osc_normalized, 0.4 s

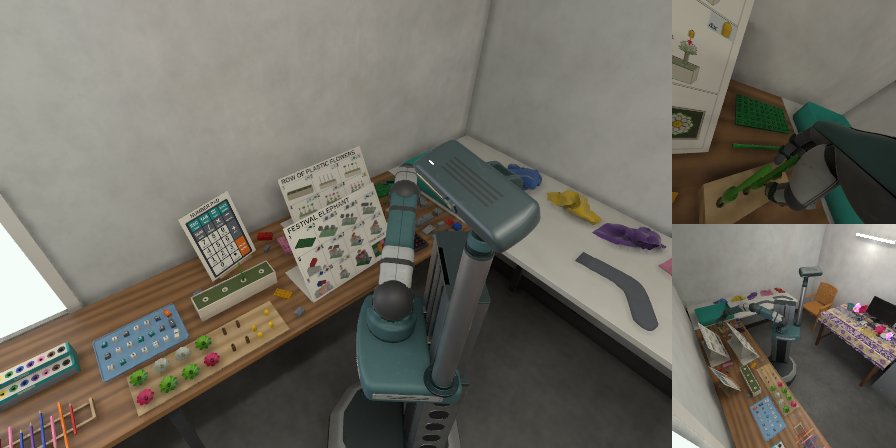R -28 -759 75, 0 0 -100, -13 -99 0, 25, tips 15 27 124, 24 67 125, 7 67 125. Base. Camera 151 690 1192, 6 -75 -66, -100 -6 -3

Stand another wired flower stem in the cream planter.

[0.001, -0.001, -0.011, 0.000, 0.000, 0.000, 0.58, 0.000, 0.022, 0.000, 0.002, -0.027, 0.001, 0.000, -0.032, 0.003, 0.000, 0.000, 0.000]
